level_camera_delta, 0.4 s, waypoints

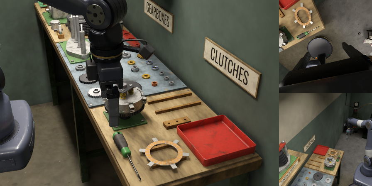R -67 444 695, 0 100 0, 22 0 -98, 110. Base. Camera 715, 0 51 86, 100 0 0

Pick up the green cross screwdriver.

R501500499 B549428583
